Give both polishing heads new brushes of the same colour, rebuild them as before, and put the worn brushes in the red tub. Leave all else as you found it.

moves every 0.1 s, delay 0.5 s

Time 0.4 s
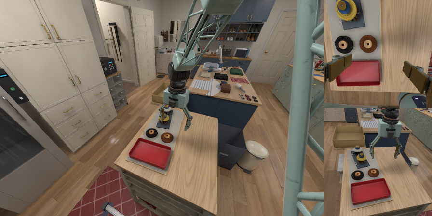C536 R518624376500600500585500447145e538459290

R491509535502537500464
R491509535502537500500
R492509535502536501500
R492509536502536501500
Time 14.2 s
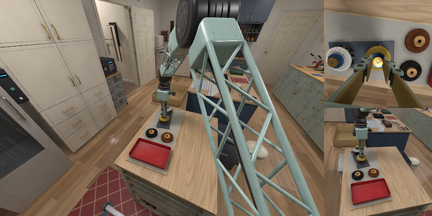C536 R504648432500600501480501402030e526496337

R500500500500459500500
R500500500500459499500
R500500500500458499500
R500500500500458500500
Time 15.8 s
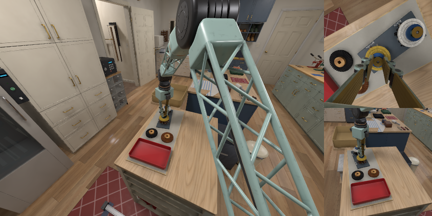C536 R504648432500600500574500567028e526497337

R500500500500459500500
R500500500500458500500
R500500500500458500500
R500500500500458500500
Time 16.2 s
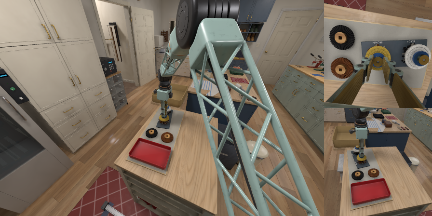C536 R504648432500600500521500598028e526497338

R500500500500458500500
R500500500500459500500
R500500500500458500500
R500500500500458500500
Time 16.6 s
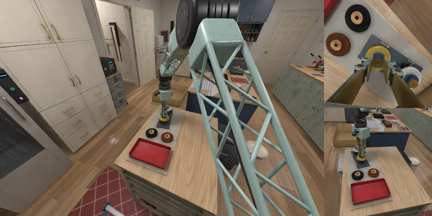C536 R504648432500600500461500592028e526497338

R500500500500458500500
R500500500500463500510
R500500500500479500500
R500500500500493500500
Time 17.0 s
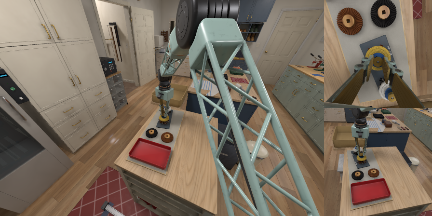C536 R504648432500600500419500558028e526497338

hold
hold
hold
R500500500500518500500
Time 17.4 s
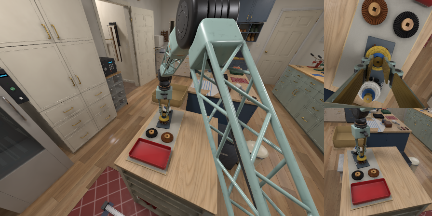C536 R504648432500600500400500498034e526497337

R500500500500535500500
R500500500500542500500
R500500500500542500500
R500500500500542500500
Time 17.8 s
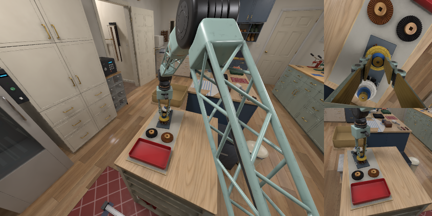C536 R504648432500600500400500496039e526497337

R500500500500542500500
R500500500500542500500
R500500500500542500500
R500500500500542500500
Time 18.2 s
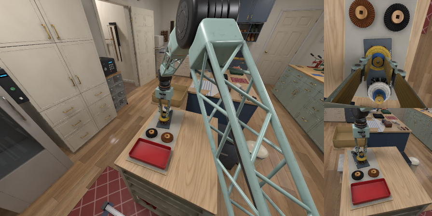C536 R504648432500600500413500550039e526497337

R500500500500542500500
R500500500500541500500
R500500500500541500500
R500500500500542500500
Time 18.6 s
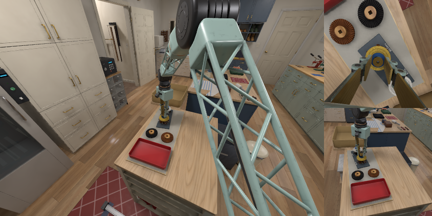C536 R504648432500600500459500591039e526497337

R500500500500542500500
R500500500500542500500
R500500500500542500500
R500500500500541500500
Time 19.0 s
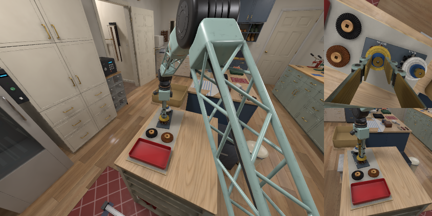C536 R504648432500600500520500598039e526497337

R500500500500542500500
R500500500500542500500
R500500500500542500500
R500500500500542500500
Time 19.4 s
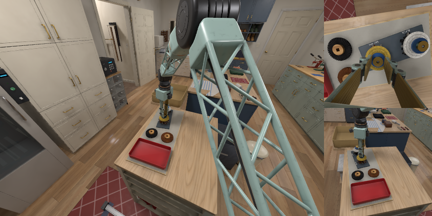C536 R504648432500600500574500568039e526497337

R500500500500541500500
R499500500500541500500
R500500500500542500500
R500500500500542500500
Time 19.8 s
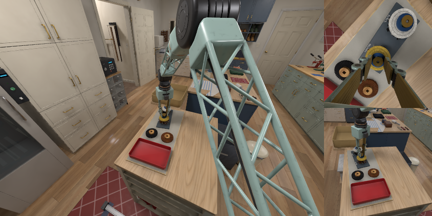C536 R504648432500600500599500511039e526497337

R500500500500541500500
R500500500500542500500
R500500500500542500500
R500500500500542500500
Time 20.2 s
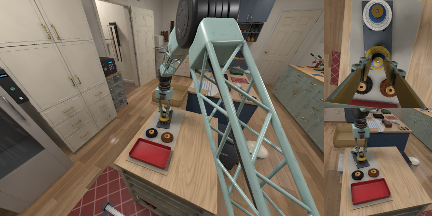C536 R504648432500600500591500459039e526497337

R500500500500541500500
R500500500500542500500
R500500500500542500500
R500500500500541500500
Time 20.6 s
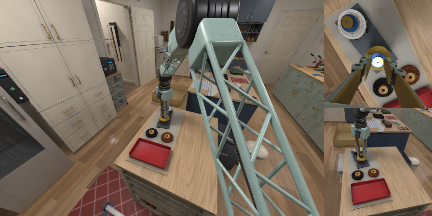C536 R504648432500600500542500409039e526497337

R500500500501542500500
R500500500501542500500
R500500500500542500500
R500500500500541500500
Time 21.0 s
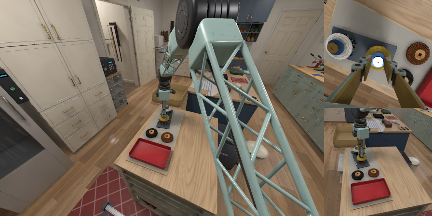C536 R504648432500600500489500401039e526497338

R500500500500536500500
R500500500500521500500
hold
hold
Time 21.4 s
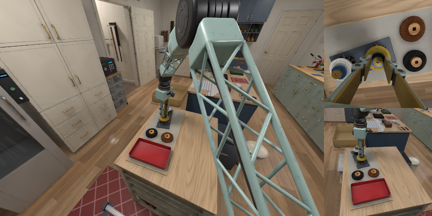C536 R504648432500600500427500431039e526497337

R500499499500500500481
hold
R500500500
hold
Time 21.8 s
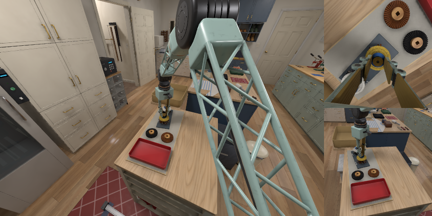C536 R504648432500600500409500459039e526497338

hold
hold
hold
hold
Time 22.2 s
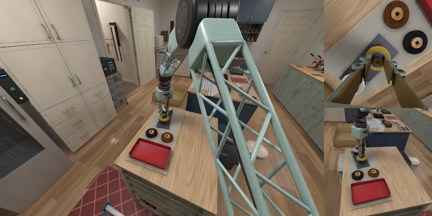C536 R504648432500600500409500460031e526497337

R500500500500482500500
R500500500500465500500
R500500500500458500500
R500500500500459500500
R500500500500459500500
R499500500500458500500
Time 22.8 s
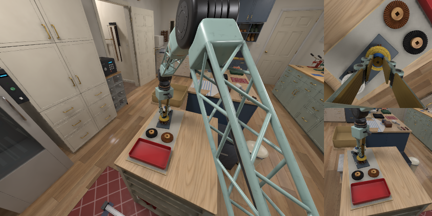C536 R504648432500600500410500457030e526497337

R499500500500458500500
R499500500500458500500
R500500500500458500500
R500500500499458500500
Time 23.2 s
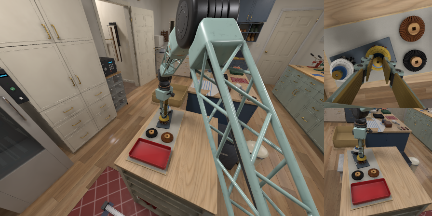C536 R504648432500600500451500413030e526497337

R500500500499458500500
R499500500500458500500
R499500500500458500500
R499500500500458500500
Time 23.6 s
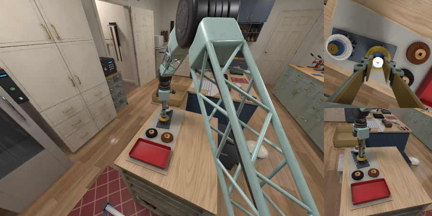C536 R504648432500600500511500401030e526496337

R500500500500459500500
R500500500500459500500
R500500500500458500500
R499500500500458500500
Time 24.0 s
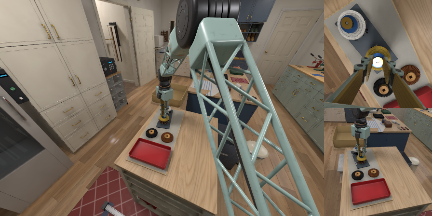C536 R504648432500600500567500426030e526497337

R499500500500458500500
R500500500500458500500
R500500500500458500500
R500500500500458499500
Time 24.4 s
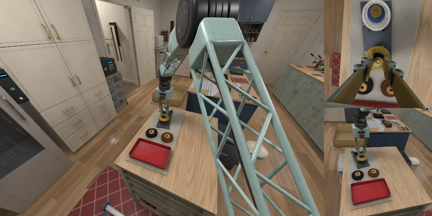C536 R504648432500600500596500471030e526496337

R500500500500458500500
R500500500500458500500
R500500500500458499500
R500500500500458499500
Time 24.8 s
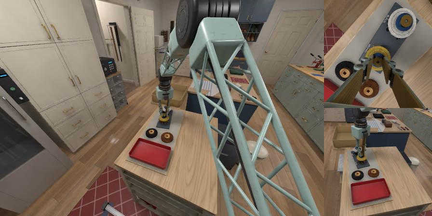C536 R504648432500600500592500540030e526497337

R500500500500458500500
R500500500500458500500
R500500500500458500500
R500500500500458500500
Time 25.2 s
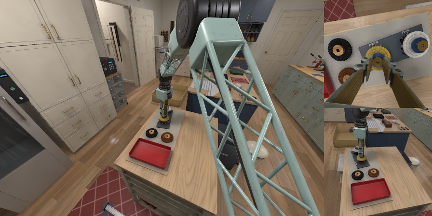C536 R504648432500600500557500582030e526497337

R500500500500458500500
R500500500500459500500
R500500500500459500500
R500500500500458500500
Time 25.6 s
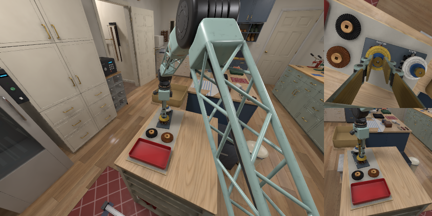C536 R504648432500600500491500600030e526497337

R500500500500458500500
R500500500500458500500
R500500500500458500500
R500500500500464500510
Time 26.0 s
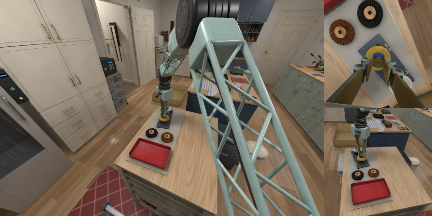C536 R504648432500600500440500580030e526497337

R500500500500479500508
hold
hold
hold
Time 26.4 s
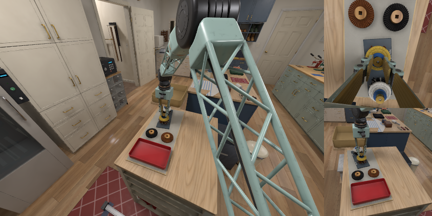C536 R504648432500600500405500530030e526497337

hold
hold
hold
R500500500500517500500
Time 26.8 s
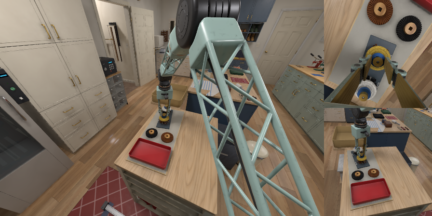C536 R504648432500600500400500496039e526496337

R500500500500534500500
R500500500500542500500
R500500500500542500500
R500500500500542500500
R500500500500542500500
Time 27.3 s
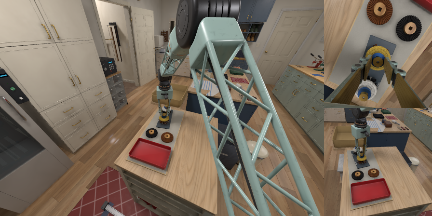C536 R504648432500600500400500506039e526496337

R500500500500542500500
R500500500500542500500
R500500500500542500500
R500500500500541500500
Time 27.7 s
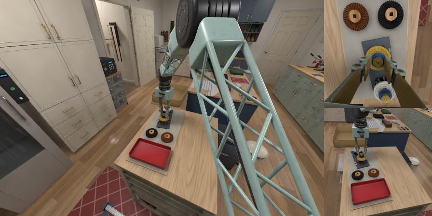C536 R504648432500600500422500563039e526496337

R500500500500541500500
R500500500500542500500
R500500500500542500500
R500500500500541500500
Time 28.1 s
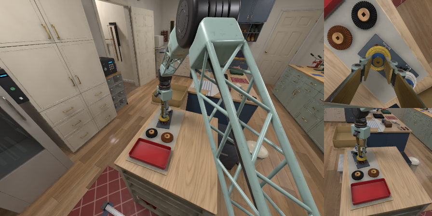C536 R504648432500600500467500594039e526496337

R500500500500541500500
R500500500500542500500
R500500500500542500500
R500500500500542500500
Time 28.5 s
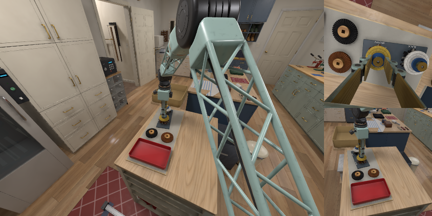C536 R504648432500600500535500594039e526496337

R500500500500542500500
R500500500500542500500
R500500500500542500500
R500501500500541500500
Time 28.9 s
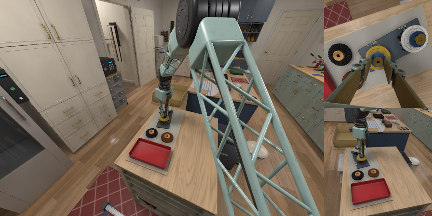C536 R504648432500600500583500555039e526496337

R500501500500541500500
R500500500500542500500
R500499500500542500500
R500500500500542500500
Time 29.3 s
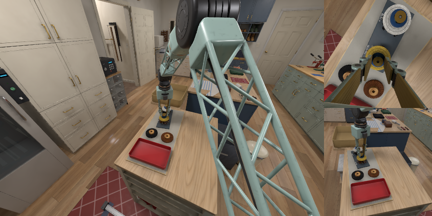C536 R504648432500600500600500496039e526496337

R500500500500541500500
R500500500500541500500
R500500500501542500500
R500500500501542500500
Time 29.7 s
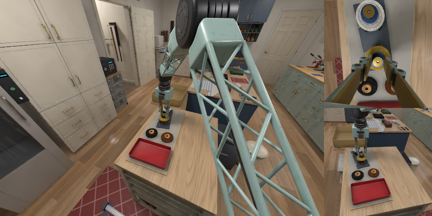C536 R504648432500600500579500438039e526497337

R500500500500542500500
R500500501500542500500
R500501501500541500500
R500500500500541500500
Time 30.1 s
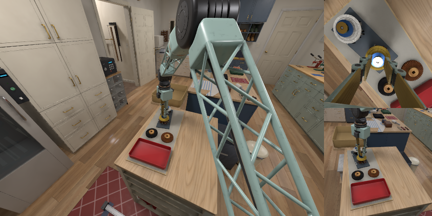C536 R504648432500600500528500404039e526497337

R500499500500542500500
R500500499500542500500
R500500499500542500500
R500500500500536500500
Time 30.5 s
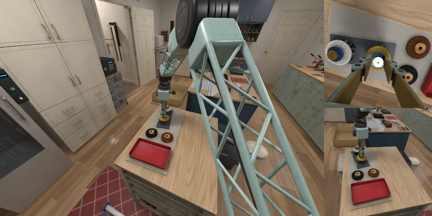C536 R504648432500600500467500406039e526497337

R500500501500521500500
R500500500
hold
R500500500501499500481
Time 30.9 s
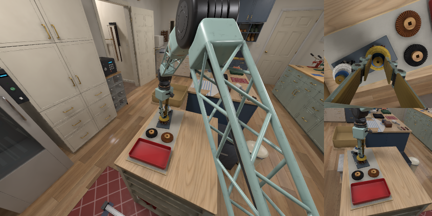C536 R504648432500600500422500437039e526497337

hold
hold
hold
hold
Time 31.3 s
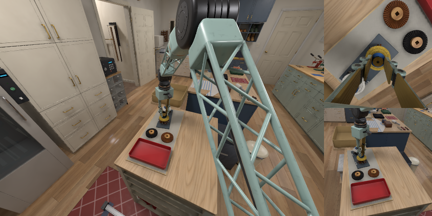C536 R504648432500600500409500460039e526497337

hold
hold
hold
R500500500500483500500
